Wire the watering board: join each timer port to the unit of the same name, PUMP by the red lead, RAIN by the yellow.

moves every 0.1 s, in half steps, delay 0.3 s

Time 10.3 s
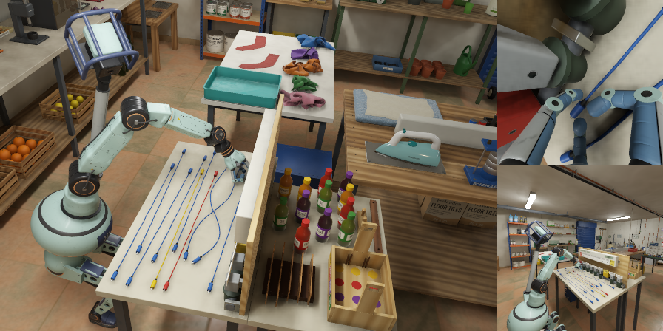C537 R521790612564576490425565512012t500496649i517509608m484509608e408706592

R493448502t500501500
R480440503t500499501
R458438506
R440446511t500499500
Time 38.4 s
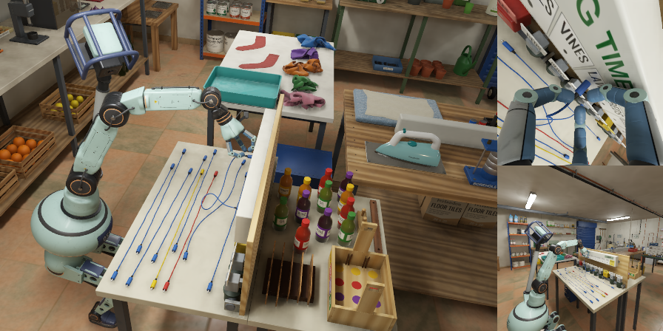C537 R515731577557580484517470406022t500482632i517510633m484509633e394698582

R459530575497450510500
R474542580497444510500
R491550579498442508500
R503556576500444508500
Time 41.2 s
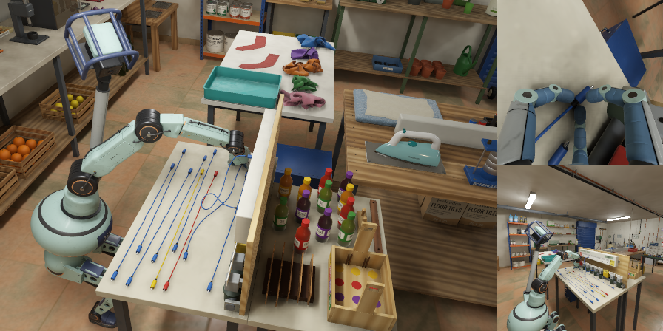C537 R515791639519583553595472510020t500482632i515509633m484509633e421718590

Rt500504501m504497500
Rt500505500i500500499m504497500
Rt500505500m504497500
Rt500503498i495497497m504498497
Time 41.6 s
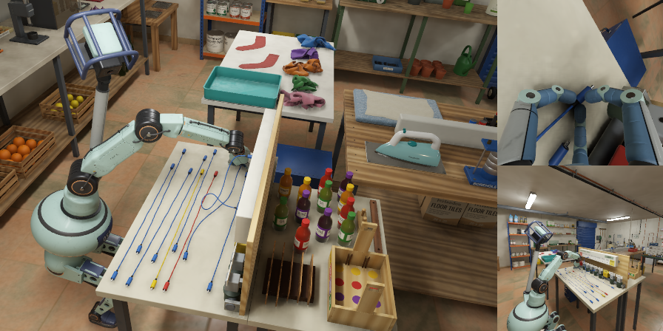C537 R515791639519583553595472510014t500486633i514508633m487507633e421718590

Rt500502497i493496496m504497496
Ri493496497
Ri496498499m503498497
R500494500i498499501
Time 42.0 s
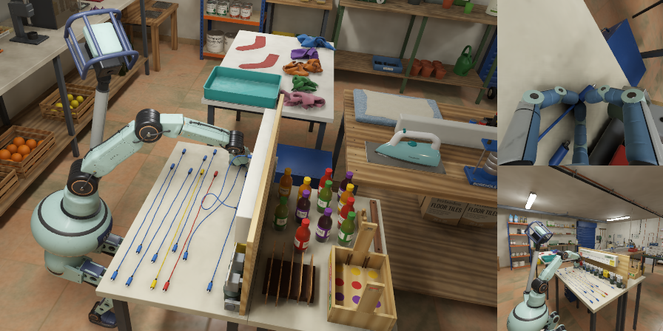C537 R515792639519583553595472510010t500488633i513508632m490507633e421718590

R499484502i500500502
R498472501m503498497
R494464500t500503498i498499500m505497497
R494456500t500504498i497498499m505496497
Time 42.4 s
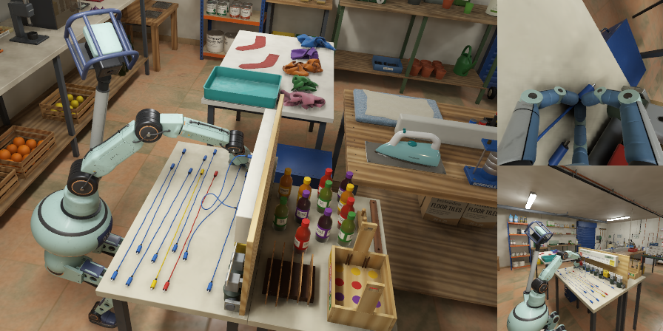C537 R515791639519583553595472510007t500489632i510506630m490506632e421718590

R496456501i495497497m506496497
R498472501t500505498i494496496m506495496
Rt500506497i495497496m507495495
Ri495497497m508494494
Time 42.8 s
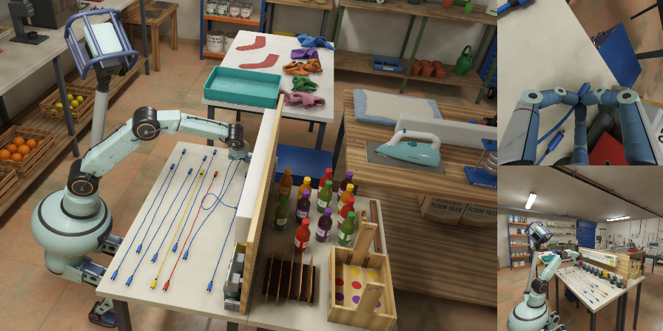C537 R514784639519583553595472510006t500489631i509505631m491506631e419716590

Rt500507496i495497497m509494493
Ri494497497m510493493
Rt500508495i493496496m510492492
Rt500509494i493496495m511492491
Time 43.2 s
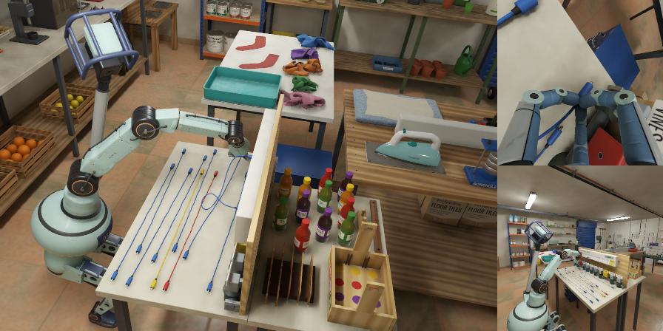C537 R514780639519583553595472510002t500490632i506503629m492506632e418715590

Rt500510494i492495494m512491490
Rt500510493i491495493m513491489
R501500498
R490490485500506500500t500511492i490494492m515490487
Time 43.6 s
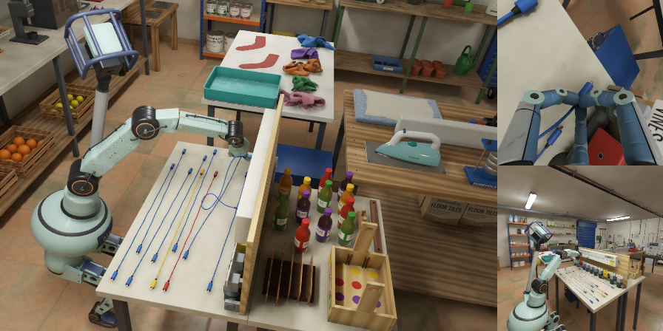C537 R514780639519583553595472510001t500490632i505503629m492506632e418715590

R477476466499512502500
R461474442497526503500
R451482421494544507500t500512491i488493491m516489486
R445488411494554507500t500514490i487493489m517488484
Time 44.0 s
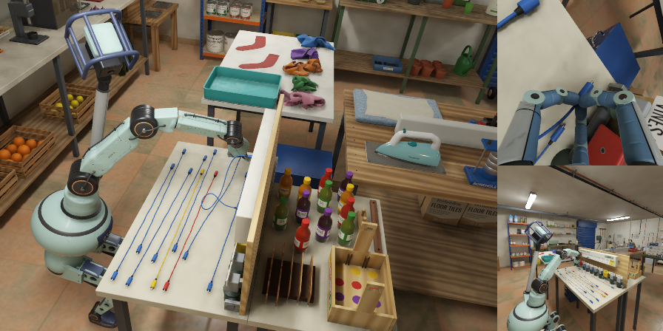C537 R513779637521583552596472507001t500491632i505503629m492506633e417713589

R450494410496556505500i486492488m518488483
R457498412498558501500t500515488m519488482
R462498416496556499500t500515488i485491487m519487481
R467496415497556497500t500516487i485491486m520487480
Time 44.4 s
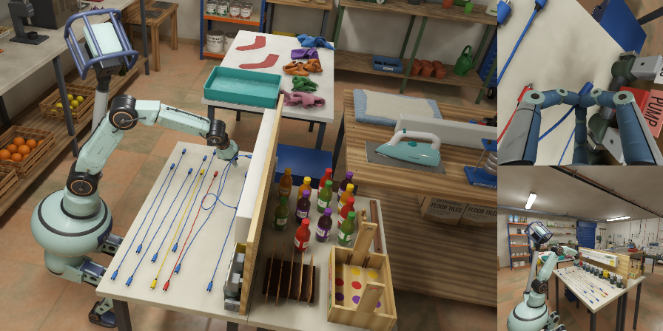C537 R502775619533585541594475475001t500491633i505503630m492506633e401701584

R473498415498556493500i484491486
R478498412498558491500t500517487i483490485m521486479
R483498409499556489500
R495498405498556487500
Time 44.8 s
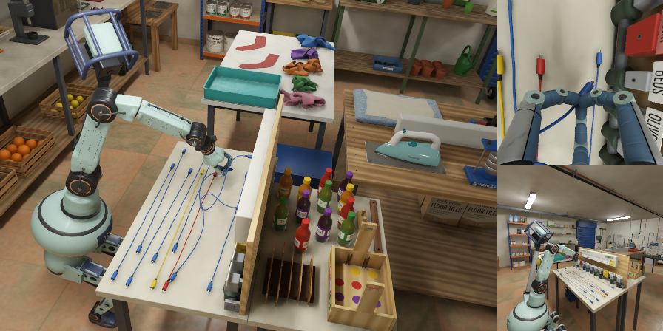C537 R495775600549584522574473439001t500491633i505503630m492506633e385693581

R508498402498556485500
R530498413498550485500
R552498430500540485500
R559498455499524489500
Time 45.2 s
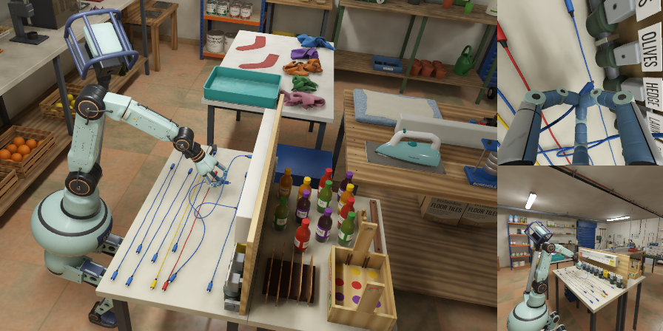C537 R493774579561579499540468414000t500491633i505503630m492506634e375691580

R551498477497510495500
R532500491
Rt500515488i485491487m519487481
Rt500513490i488493490m517489485
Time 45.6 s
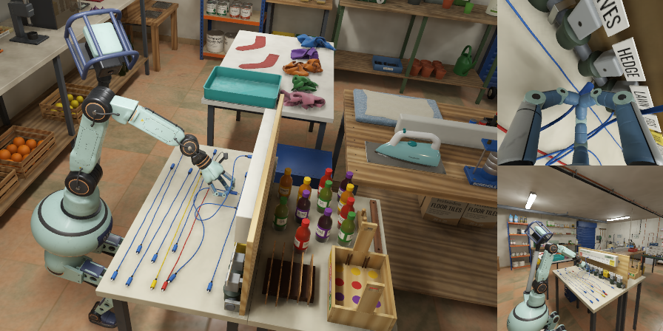C537 R503774566566574484515466407000t500491633i505503630m492506634e381692580

hold
hold
R511498497501500498500
R522496496
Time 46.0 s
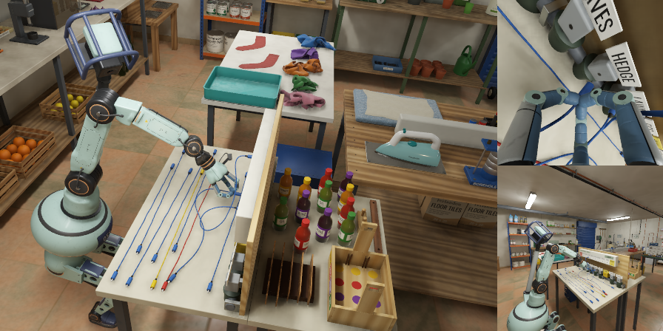C537 R505774565566573483514466407000t500491633i505503630m492506634e385694579

R522500496
R518500497499500498500
R515500498
R515498498
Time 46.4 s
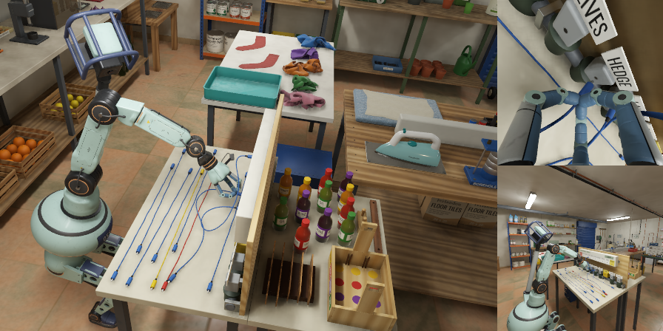C537 R508773565566573483514466407000t500491634i505503630m492506634e387694579

R520500496t500515488i486492488m519488482
R523500494t500516487i484491486m520487480
R525500495t500518486i483490484m522486478
R525502495
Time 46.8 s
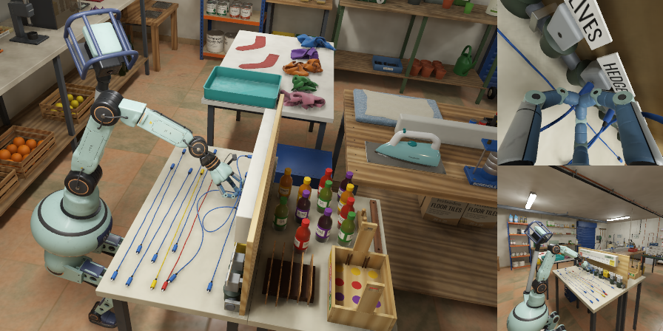C537 R511773564567572483513465407000t500491633i505503630m492506634e389695579

R522502496
hold
R511500499
R502500501
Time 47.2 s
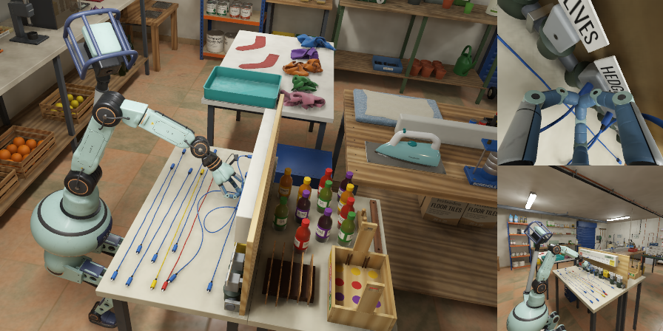C537 R512773564567572483514465407000t500491633i504503629m492506634e391696579

R500502500
hold
hold
Rt500515487i485491486m520487480
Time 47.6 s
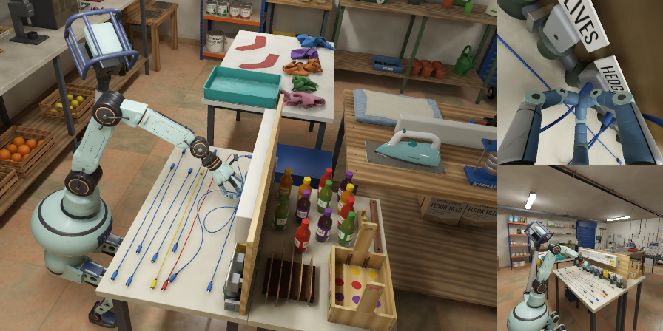C537 R512773564567572483514465407000t500491633i504503630m492506634e390696579

Rt500506493i495496494m510493489
Rt500495498i507503501m497500496
Rt500491500i511506503m492503499
Rt500490501i512507504m491503500
Rt500493501
Rt500498500m497501501
Ri501501500
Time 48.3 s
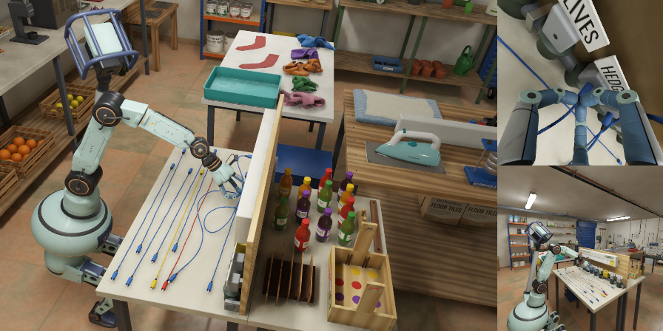C537 R512773564567572483513465407006t500488632i508504630m490507631e390696579

R500496500t500501500m501500500
R498488501
R496480501i499499500
R491472502
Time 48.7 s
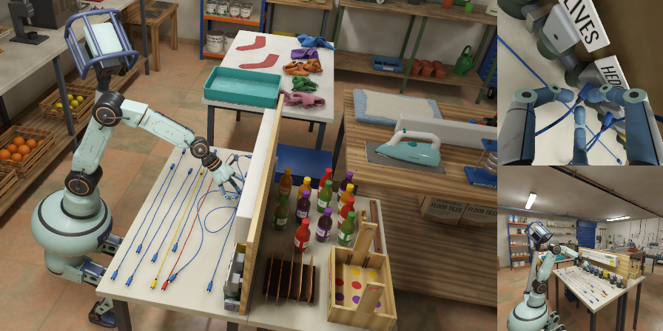C537 R512773564567572483513465407022t500481633i517510633m484509633e390696579

R482464503
R469456507
R452446513
R437430517
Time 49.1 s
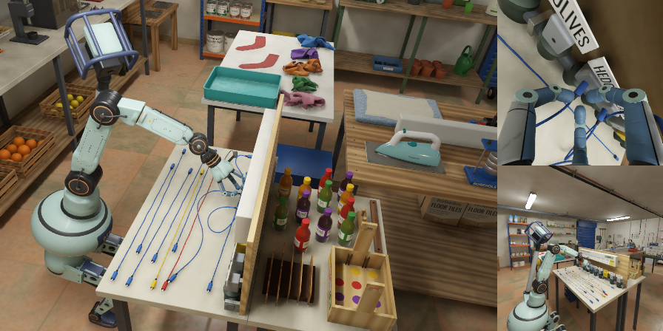C537 R511768564567572483513465407020t500482633i516509632m484509633e388695579

R426422518
R420416516
R428440489503510505500
R440480443508530509500
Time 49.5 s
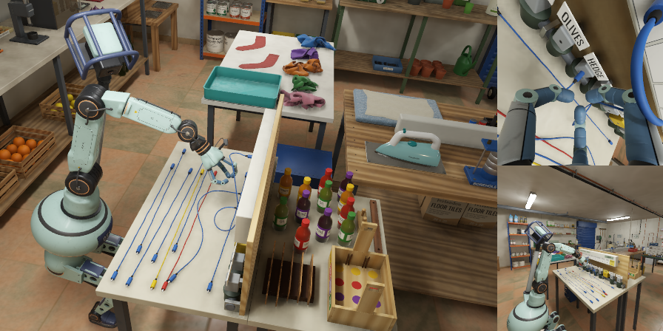C537 R499755567568572483513465407020t500482633i515509632m484509633e375691580

R454512409510546509500
R465526400509554511500
R473532402509556511500
R478532406510556509500
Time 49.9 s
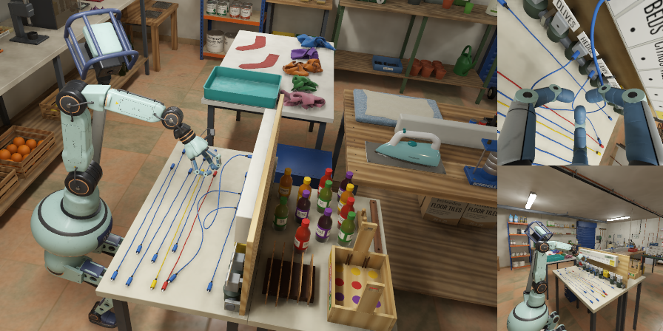C537 R484746560562575476501469405020t500482633i515509632m484509633e360688581

R480532406508556509500
R481532409506558508500
R483532409504558507500
R483530409505556506500
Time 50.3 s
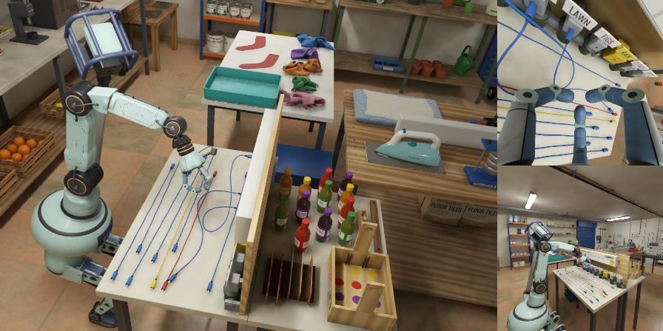C537 R477752539543581461464475410020t500482633i515509632m484509633e366689582

R482532411503556503500
R482532411501558504500
R482534411499558504500
R481536409498556501500
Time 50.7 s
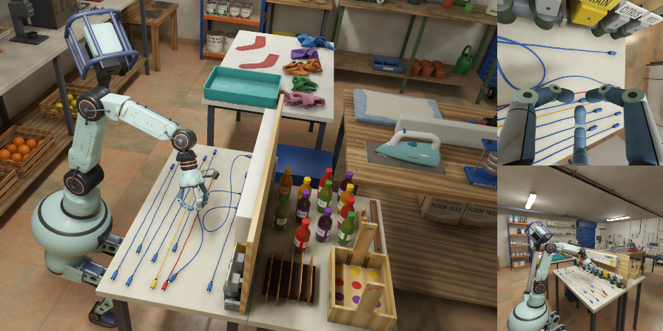C537 R473759519520585451431477431020t500482633i515509632m484509633e378691579

R478538406496556501500
R477542403495556503500
R479548410495552503500
R480554425494544505500
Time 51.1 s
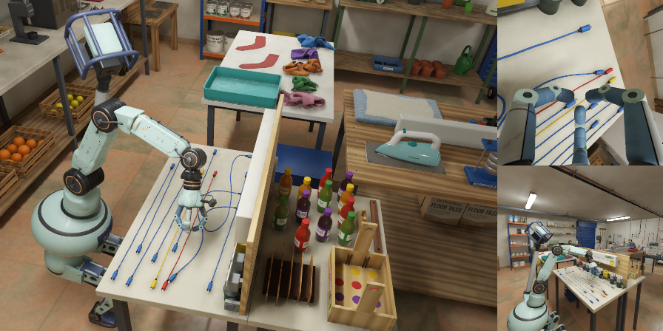C537 R468767499497585448409476467020t500482633i515509632m484509633e392697571

R484550447496530505500
R491540472497516503500
R495526488498506501500
R499512498500502500500
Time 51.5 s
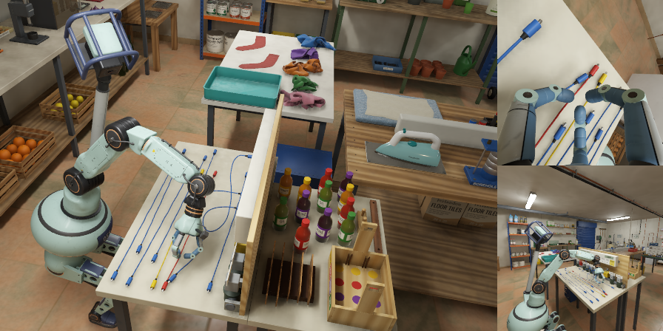C537 R463778481475583451404473502020t500482633i515509632m484509633e406708559

hold
hold
hold
hold
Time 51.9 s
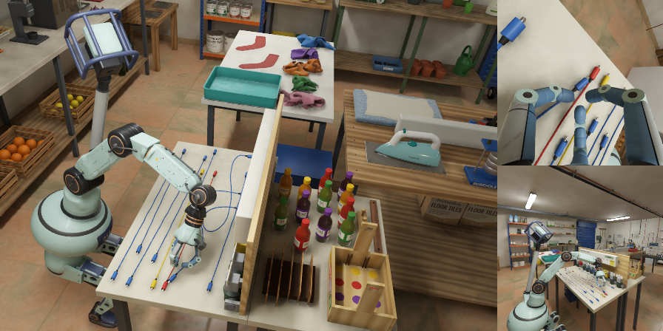C537 R462782478472583452404472508020t500482633i515509632m484509633e409712555

R493512489
R487526481
R487536480
R490536485
R492534491
R499526498
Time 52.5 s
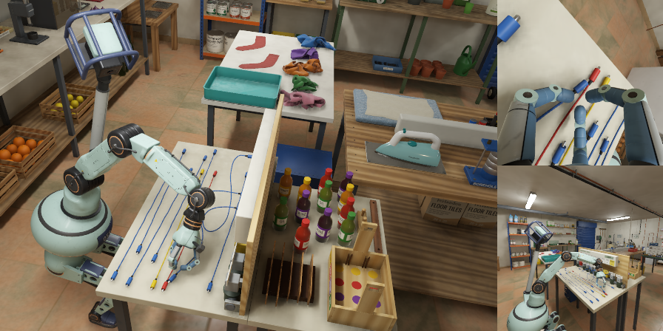C537 R461784477472583452404472507020t500482633i515509632m484509633e409713554

R502514501
hold
R500508500t500504500i496498500m503497500
hold
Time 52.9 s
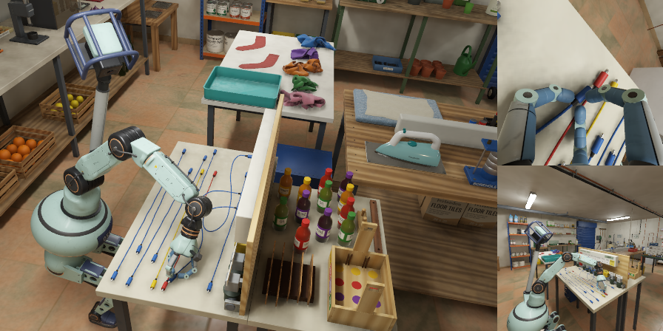C537 R459791474472583452404472507020t500482633i515509632m485509632e410714553

Rt500504501i496498500m503497501
Rt500499500i500501500m503497501
Ri501500500m503497501
Rm503497500
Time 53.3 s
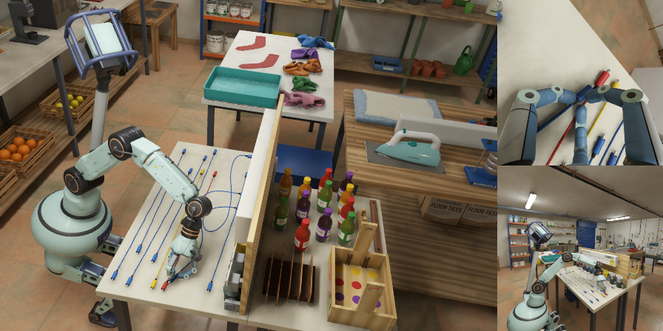C537 R459792474473583452404473507014t500485632i514508632m488509632e410714553

Rm504497500
Rt500503499i496498498m503497497
Rm503497497
hold
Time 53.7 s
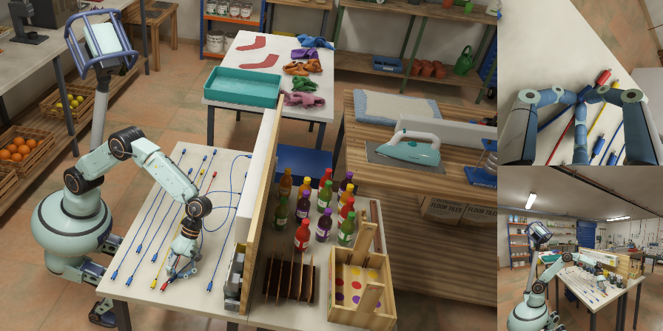C537 R459792474472583451404472507012t500485632i514508632m491506633e410714553

R500500500m503497498
R498490499
R500478500t500503499i498499500
R500466500i497499500m504497497
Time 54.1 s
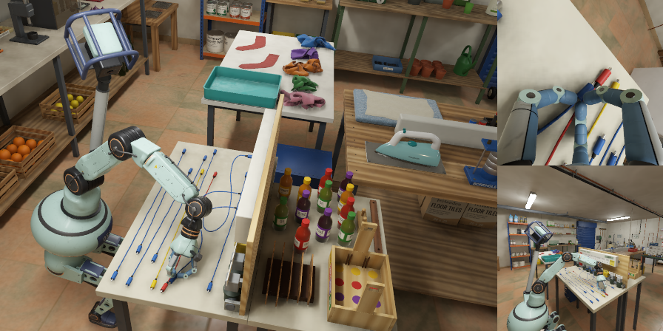C537 R459792474473583451404473507008t500487632i512507630m493505631e410714553

R500460500t500504498i497498499m505496496
R500456500t500505497i496498498m506495495
R500464500t500506497i496498498m507495495
R500482500t500506497i496498498m507494494
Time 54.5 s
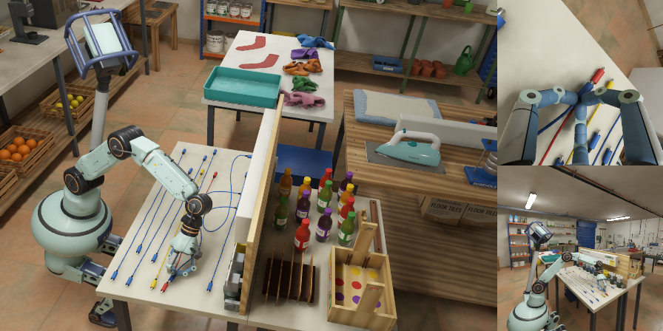C537 R459788474472583452404472507006t500487632i510506630m493505632e409713553

R500496500t500506497i496498498m508493494
Rt500507496i495497497m509493492
Ri494497497m510492492
R506488508500496500500t500508495i494497496m511491491
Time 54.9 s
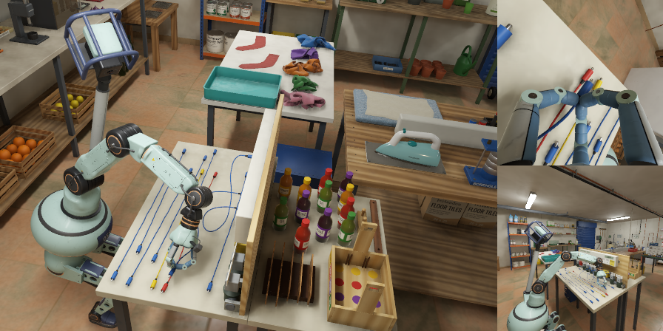C537 R459781474472583452404472507003t500489631i507504629m494506632e408712554

R514466523502488499500t500508495i493497496m512491490
R521450542505474497500t500509494i492497495m513490489
R529446557509458497500
R533446566511448497500t500511493i491496494m514489487
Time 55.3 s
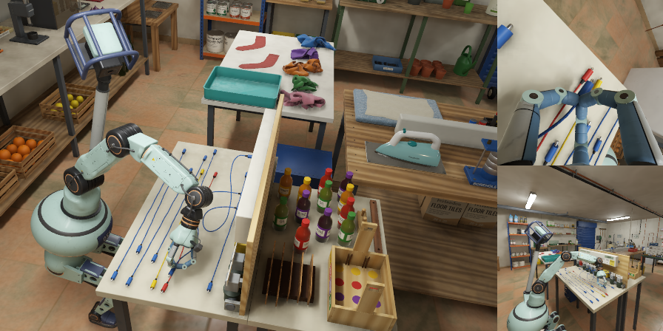C537 R460780475473583451404472506001t500489632i506502629m494506633e407711554

R534448568509444497500i490496493m515489486
R531452565507444498500t500512492m516488485
R529456565507444498500t500512491i489495491m517488484
R527456562507442498500t500513491i488494491
